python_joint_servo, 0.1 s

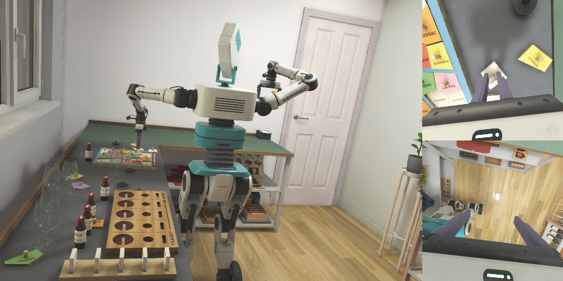R joints 17 124 12 115 -47 101 -152, 282 -373 423, 0 0 -100, 0 -100 0, 128. L joints 89 54 -119 72 -81 61 -82, 507 424 25, 0 0 -100, 99 -14 0, 23. Torso joints 374. Base. Camera -1669 540 614, 94 -27 -22, -25 -96 13
right.servo_j([0.304, 2.162, 0.205, 2.011, -0.815, 1.756, -2.658])
right.gripper.move(0.128)
left.servo_j([1.553, 0.935, -2.082, 1.261, -1.407, 1.069, -1.428])
left.gripper.move(0.023)
torso.move(0.374)
base.move(0.000, 0.000, 0.000)

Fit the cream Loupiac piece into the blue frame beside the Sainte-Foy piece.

left.servo_j([1.553, 0.934, -2.082, 1.260, -1.406, 1.069, -1.429])
left.gripper.move(0.000)
